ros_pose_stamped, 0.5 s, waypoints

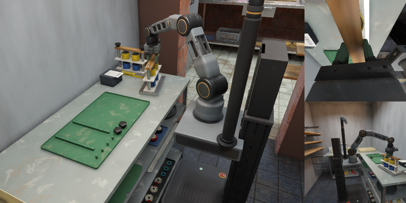R 492 -272 997, 1 0 -100, -98 -18 -1, 39. Base. Camera -70 985 1575, 35 -76 -55, -92 -40 -2
pose: {position: {x: 0.4923, y: -0.2717, z: 0.9974}, orientation: {x: -0.767, y: 0.642, z: -0.003, w: 0.001}}
gripper: {position: 0.0393}
base: {forward: 0.0000, left: 0.0000, turn_left: 0.000}

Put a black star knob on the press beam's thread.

pose: {position: {x: 0.4924, y: -0.2709, z: 1.0020}, orientation: {x: -0.767, y: 0.642, z: -0.003, w: 0.001}}
gripper: {position: 0.0543}
